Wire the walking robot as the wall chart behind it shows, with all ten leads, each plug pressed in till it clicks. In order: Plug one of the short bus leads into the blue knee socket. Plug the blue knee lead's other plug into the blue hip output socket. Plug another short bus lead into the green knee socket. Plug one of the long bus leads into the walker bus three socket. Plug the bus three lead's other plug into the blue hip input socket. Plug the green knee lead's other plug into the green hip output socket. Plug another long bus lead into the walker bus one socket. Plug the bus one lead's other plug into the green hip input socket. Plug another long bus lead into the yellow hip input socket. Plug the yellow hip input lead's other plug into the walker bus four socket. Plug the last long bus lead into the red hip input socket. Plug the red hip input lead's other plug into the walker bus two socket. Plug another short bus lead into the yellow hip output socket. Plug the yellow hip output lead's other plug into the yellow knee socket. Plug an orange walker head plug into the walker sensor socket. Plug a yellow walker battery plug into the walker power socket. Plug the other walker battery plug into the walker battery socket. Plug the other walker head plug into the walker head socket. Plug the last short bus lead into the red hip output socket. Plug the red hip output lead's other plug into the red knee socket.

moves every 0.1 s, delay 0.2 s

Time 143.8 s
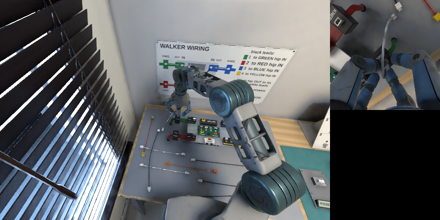C549 R519674394500600500515500599002t500487657i528500660m500509657r471500659e548585333

R501502500501500499500
R501504500
R500505500
R500506499
R500506500
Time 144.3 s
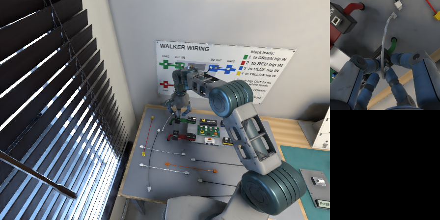C549 R519675394500600501515499599002t500487657i528500660m500509657r471500659e548585333

R500507500
R500508500
hold
R499507500
hold
